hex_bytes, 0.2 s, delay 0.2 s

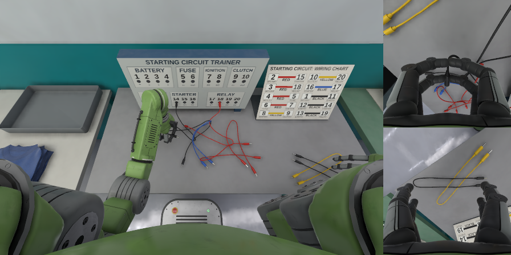R 644 618 153, 3 100 6, -87 0 49, 126, tips 18 -74 147, 18 74 147, -18 74 147, -18 -74 147. L -109 678 347, 8 100 -3, 35 0 94, 0, tips 19 8 130, 18 -4 129, -18 -10 131, -18 11 131. Base. Head 0 60. Camera 1597, 0 87 50, 100 0 0

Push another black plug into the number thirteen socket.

80080080080080080000080080080080080080080080080080080080086587B7D27A17FB4A7FFF800800800800800800800800800800800800800800800800800
